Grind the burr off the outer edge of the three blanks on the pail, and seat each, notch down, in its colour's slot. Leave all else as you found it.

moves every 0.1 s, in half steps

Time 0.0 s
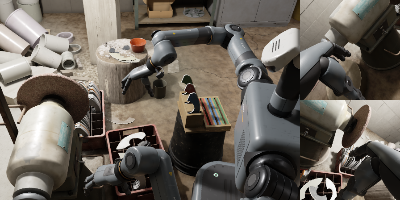C541 R491691483501600500402501521096t517487622i529606624m506607625r482607621e589647527 L471701376500600501598500480096t517513622i529394623m506393625r482393621e535692298

hold
R500494500 L500494500
R500482500e500482500 L500482500e500482500
R500466500e500464500 L500466500e502464499
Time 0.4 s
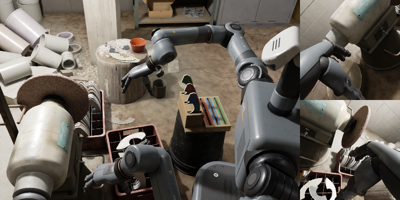C541 R491688483501600500402501521096t517487622i529606624m506607625r482607621e589645527 L471698376500600501598500480096t517513622i529394623m506393625r482393621e535690298

R500452500e500454500 L500454500e500454500
R500446500e500454500 L500446500e496454501
R500448500e500456500 L500448500e496456501
R500456500e500460500 L500456500e500458500
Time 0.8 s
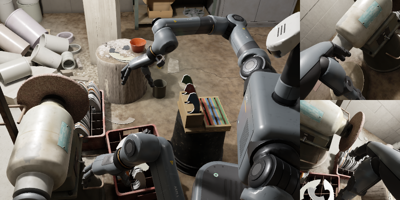C541 R491677483501600500402501521096t517487622i529606624m506607625r482607621e589636527 L471687376500600501598500480096t517513622i529394623m506393625r482393621e534680298

R500460500e500458500 L500460500e500458500
R500462500e500458500 L500462500e502460499
R502462499e500460500 L500462500e502460499
R502468499e500462500 L500468500e504462499
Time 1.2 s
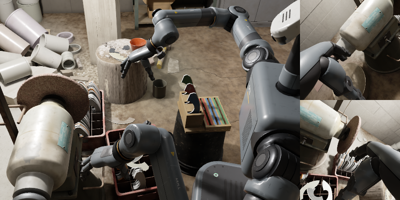C541 R491669483501600500402501521096t517487622i529606624m506607625r482607621e589627527 L471679376500600501598500480096t517513622i529394623m506393625r482393621e535672298

R500482500e500474500 L500482500e506474498
hold
hold
hold
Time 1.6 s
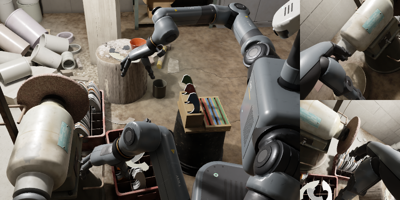C541 R491668483501600500402501521096t517487622i529606623m506607625r482607621e589624527 L471678376500600501598500480096t517513622i529394623m506393625r482393621e535668298

R500498500
hold
hold
Rr501487501
Rr503461495
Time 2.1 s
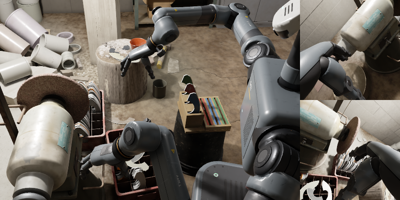C541 R491668483501600500402501521096t517487622i529606623m506607625r483598622e589624527 L471678376500600501598500480096t517513622i529394623m506393625r482393621e535668298

Rr505440469
Rr503451452
Rr501477455
hold
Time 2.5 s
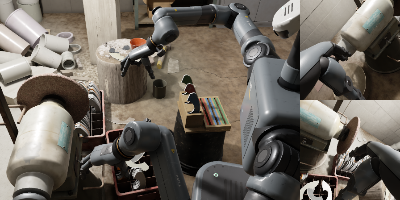C541 R491668483501600500402501521096t517487622i529606623m506607625r487540572e589624527 L471678376500600501598500480096t517513622i529394623m506393625r482393621e535668298

hold
Rr500500497
R500500497
R501500492494502499500
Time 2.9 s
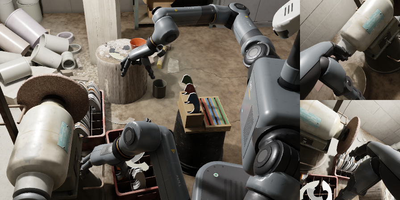C541 R491668482501600499402501521096t517487622i529606623m506607625r487540567e589624527 L471678376500600501598500480096t517513622i529394623m506393625r482393621e535668298

R504502482487504500500
R505504468479504499500
R508504455472506500500
R509504444463510499500e507504502
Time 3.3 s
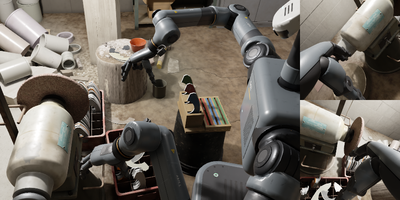C541 R492668476501599485403504524096t517487622i529606623m506607625r487540567e589625527 L471678376500600501598500480096t517513622i529394623m506393625r482393621e535668298

R512502434453514496500e506502501
R514496428445518492500
R516488421437522488500
R517480415429526485500e506510501
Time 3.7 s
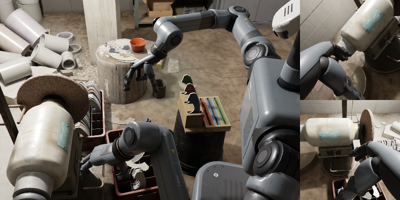C541 R495666456501582443409524533096t517487622i529606623m506607625r487540567e590627527 L471678376500600501598500480096t517513622i529394623m506393625r482393621e535668298

R515470416423532480500
R515460422418536473500
R511450430413540467500e512518503
R504442441407544459500e514516502
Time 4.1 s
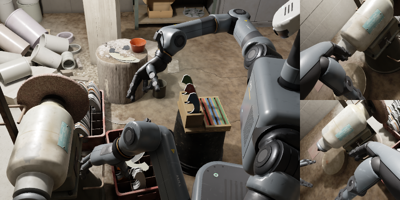C541 R497655439491534406428562530096t517487622i529606623m506607625r487540567e592630527 L471678376500600501598500480096t517513622i529394623m506393625r482393621e535668298

R495438455402546450500e511516501
R488440472401548443500
R482444486402548437500
R480454498405546432500
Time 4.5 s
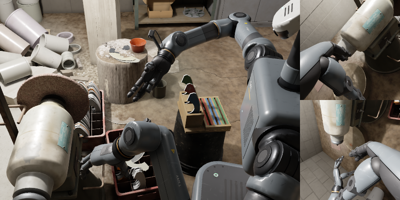C541 R494642434463481409463593496096t517487622i529606623m506607625r487540567e594633528 L471678376500600501598500480096t517513622i529394623m506393625r482393621e535668298

R480466503409540427500
R480476503410534425500
R484484500415528425500e496530498
R488490497418524425500e492530496
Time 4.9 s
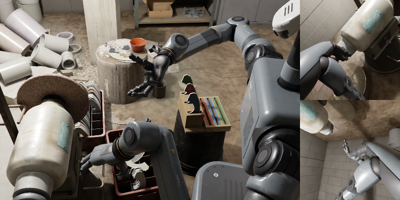C541 R488635436421465449509575434096t517487622i529606623m506607625r487540567e594638527 L471678376500600501598500480096t517513622i529394623m506393625r482393621e535668298

R491492495418520422500e493528498
R491494495415518419500
R478492502407520415500
R455488520403528419500
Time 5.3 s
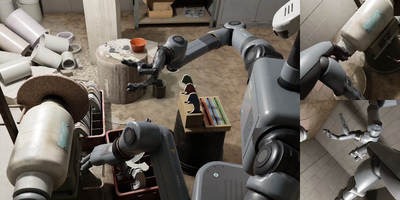C541 R485635436404491474524517404096t517487622i529606623m506607625r487540567e591643527 L471678376500600501598500480096t517513622i529394623m506393625r482393621e535668298

R430486547414538433500
R420492573436546451500e474528490
R426504587454550458500e480528491
R441522593465548456500e485528491
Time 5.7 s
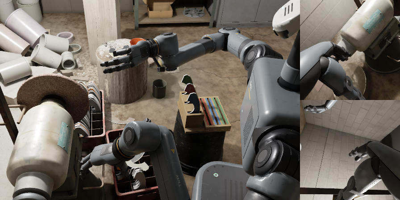C541 R467635454405531505483460410096t517487622i529606623m506607625r487540567e586648525 L471678376500600501598500480096t517513622i529394623m506393625r482393621e535668298

R460536588471544454500e490528490
R480550577476538450500e493526491
R497562561481530446500e493526491
R514568543484520444500e490524490
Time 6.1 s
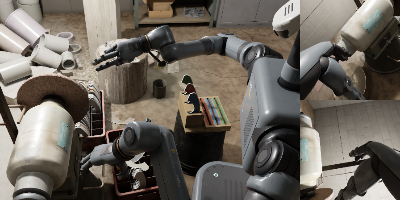C541 R464646468423561518449458425096t517487622i529606623m506607625r487540567e584653523 L471678376500600501598500480096t517513622i529394623m506393625r482393621e535668298

R527568527485512446500e493522491
R538564513488506446500e494518492
R548558503490500449500e494516492
R553550493490494452500e495514494
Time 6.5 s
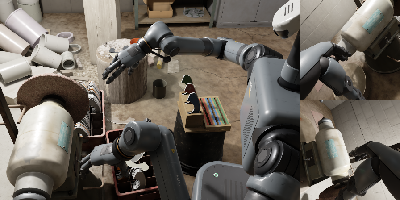C541 R475663471457590512431477431096t517487622i529606623m506607625r487540567e583658521 L471678376500600501598500480096t517513622i529394623m506393625r482393621e535668298

R557542488492490455500e492512493
R556532487493488459500e492512493
R554524485493486465500e495512494
R550518486494486469500e495510494
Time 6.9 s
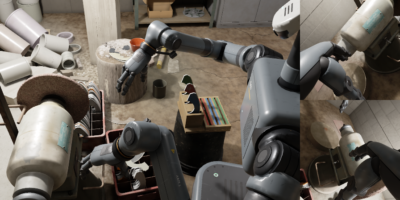C541 R488670468483599504434492425096t517487622i529606623m506607625r487540567e582661520 L471678376500600501598500480096t517513622i529394623m506393625r482393621e535668298

R544514488495486474500e492508493
R538508490497486480500e493506495
R532506492498488484500e498504497
R523502494497492487500e499502498
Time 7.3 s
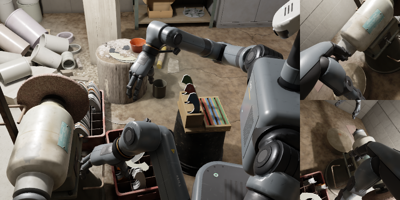C541 R496672465497600501441499420096t517487622i529606623m506607625r487540567e582662519 L471678376500600501598500480096t517513622i529394623m506393625r482393621e535668298

R516502498498494491500e500502500
Re497502500
hold
hold
R502500499
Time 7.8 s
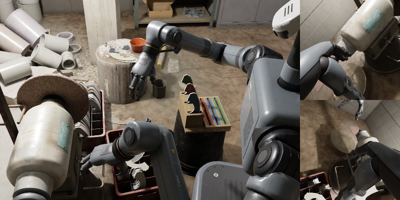C541 R498672465500600500442500418096t517487622i529606623m506607625r487540567e581663519 L471678376500600501598500480096t517513622i529394623m506393625r482393621e535668298

hold
R500500500 B497500499
B488500496
B475500492
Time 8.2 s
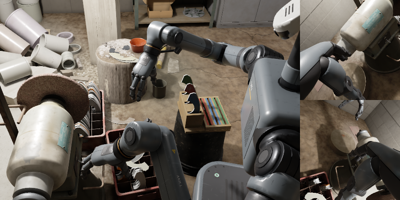C541 R499672465500600500442500419096t517487622i529606623m506607625r487540567e584663518 L472678376500600501598500479096t517513622i529394623m506393625r482393621e537668298

B461500487
B450501484
B442501481
B439501481
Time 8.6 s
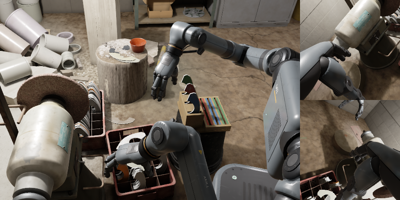C541 R522672465500600500438500421096t517487622i529606623m506607625r487540567e609663515 L491678378500600501597500475096t517513622i529394623m506393625r482393621e552668297

B439501483
B443501483
B450501485
B461501489
